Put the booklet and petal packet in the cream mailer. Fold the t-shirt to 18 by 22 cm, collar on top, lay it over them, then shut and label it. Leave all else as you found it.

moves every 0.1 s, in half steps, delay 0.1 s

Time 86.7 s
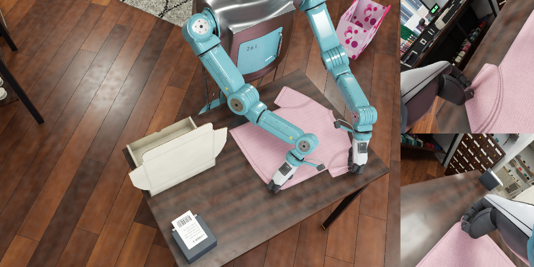C559 R568830391499600499420499440000t516545619i520560622m504561622e534777455 L641830412500600498494502600002t517458620i520443622m504440622e628781507

R505508505t501508498i500490498 L502510506m500503500
R505508505t501511496i500488497m500495500 L502510506t501486494i500512496m500504499
R505508505t501511496 L500512508t501487495
R505508505t502516492i499484494m500493498 L500512508t502482492i499516494m500505499
R505508505t501517493 L500512508t502481492m500505499
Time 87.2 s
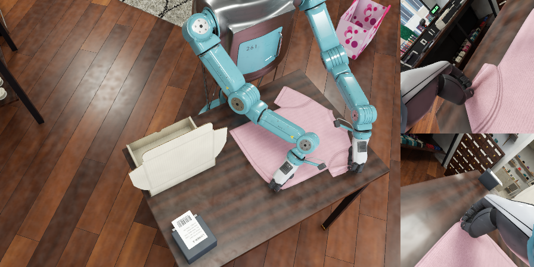C559 R569830392499600498420498440000t517544620i521559624m504558623e535777455 L641830413500600498494502600000t517458621i521443623m504444622e629782508

R505508505t502519491i499483493m501493497 L502512508t502480491i498517494m500505499
R505508505i500482493 L503514510t502479490i499518493m501505498
R505508505t503520490m501493497 L503514510t503478490i499519493m501506498
R505508505 L503512510t503478489i500520492
Ri500481492 L503514510t503477489m500506498
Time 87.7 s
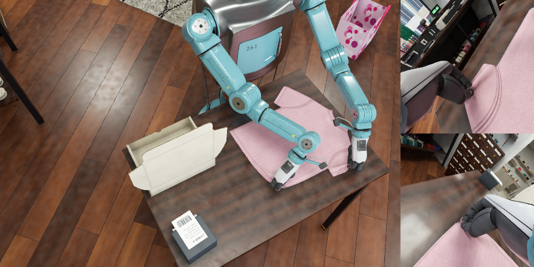C559 R570830392499600499420498440000t517544621i520559624m505556623e536776456 L641830414500600498494502600000t516457622i520443624m504446623e629783510

R503508503m500493497 L504514507i503520491m500507497
L504512505t505476488
Lt505475488
Rm500493497
Li502521491
Rt501521489
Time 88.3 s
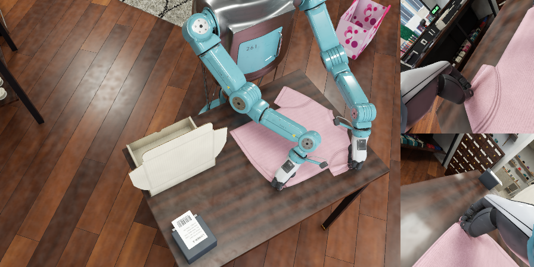C559 R571830393499600499420498440000t518544621i523558624m505556623e536776456 L641830414500600498494502600000t514458622i517444625m504446623e629784510

Lm501507497
Lm501508497
Lt503475488
hold
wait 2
Lt503475487m500508496
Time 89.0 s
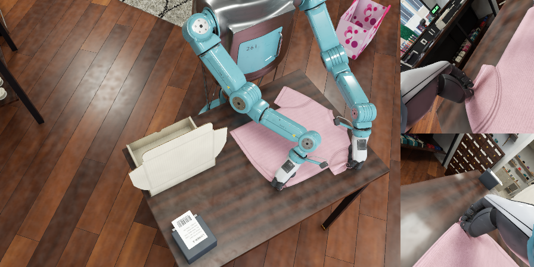C559 R571830393499600499420499440000t518544621i523558624m504555623e536776456 L641830415500600498494502600000t515457622i524447624m505447624e629784510

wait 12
R500502500499500498500 L498504507500500500500
R499498502498500499500 L495496512498500499500
R497494505495500497500e482518501 L495486514495500497500
R496490507495500495500t502521490e477518498 L495476514495500497500e513510524
R494486508495500495500e475520499 L492472515493500498500e515510525
